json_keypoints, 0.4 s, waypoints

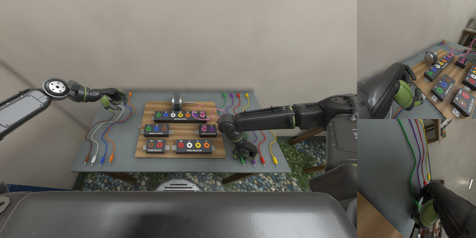R 246 -297 1, -63 -1 -78, 9 -99 -6, 1, tips 18 34 107, 18 58 107, 7 43 68, -10 40 61, -21 40 55. L 441 250 151, -25 -54 -81, -91 42 0, 12, tips 17 -28 106, 18 -66 108, 6 -44 74, -10 -40 66, -21 -39 59. Base. Head 0 56. Camera 93 1 582, 56 0 -83, 0 -100 0
{"right": {"points": [321.1, -296.7, 95.1, 245.1, -287.0, 2.1, 247.0, -307.9, 0.8], "thumb": [18.3, 34.5, 106.5], "index": [18.5, 57.7, 107.2], "middle": [6.5, 43.5, 68.4], "ring": [-9.7, 40.1, 61.1], "little": [-20.7, 39.7, 54.9]}, "left": {"points": [471.1, 314.2, 248.0, 426.7, 256.5, 151.3, 455.6, 243.0, 151.3], "thumb": [17.4, -28.0, 106.2], "index": [17.6, -66.3, 107.6], "middle": [6.0, -43.6, 74.2], "ring": [-9.9, -40.1, 66.0], "little": [-21.4, -39.4, 59.4]}, "base": [0.0, 0.0, 0.000], "head": [0.002, 0.979]}

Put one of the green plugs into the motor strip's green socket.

{"right": {"points": [319.8, -293.0, 132.3, 248.7, -284.5, 35.5, 250.8, -304.4, 34.2], "thumb": [19.7, 52.4, 94.9], "index": [22.3, 41.3, 96.6], "middle": [6.5, 43.5, 63.4], "ring": [-9.7, 41.0, 57.3], "little": [-20.9, 40.2, 52.3]}, "left": {"points": [471.2, 314.1, 247.9, 426.5, 256.5, 151.2, 456.0, 242.7, 151.3], "thumb": [17.3, -27.9, 106.8], "index": [18.0, -65.7, 107.8], "middle": [5.7, -43.7, 74.3], "ring": [-9.9, -40.1, 65.7], "little": [-20.7, -39.5, 58.5]}, "base": [-0.1, -0.1, 0.000], "head": [0.002, 0.976]}
